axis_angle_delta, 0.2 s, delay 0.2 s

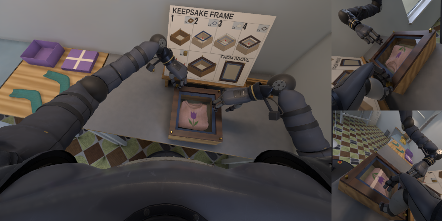R 361 -257 919, 1 5 -100, 13 99 5, 37, tips 15 21 124, 24 73 125, 7 72 125, -10 40 66, -21 39 60. L 509 -59 894, -1 -2 -100, 47 88 -3, 8, tips 16 -35 125, 24 -58 126, 7 -57 125, -10 -43 56, -22 -42 51. Base. Head 0 66. Camera 111 0 1466, 41 0 -91, 0 -100 0

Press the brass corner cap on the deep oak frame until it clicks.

right position: -0.1 0.0 0.0; gripper: 3.7; thumb: 0.0 0.1 0.0; index: 0.0 0.1 0.0; middle: 0.0 0.0 0.0; ring: 0.0 0.0 0.0; little: 0.0 0.0 0.0
left position: 0.0 0.0 0.8; rotation: -0.45 -0.84 0.30 0.1; gripper: 1.7; thumb: 0.0 0.5 -0.1; index: 0.0 -0.5 -0.1; middle: 0.0 -0.5 0.0; ring: 0.0 0.0 0.0; little: 0.1 0.1 0.1
base: 0.0 0.0 0.0
head: 0.1 0.0
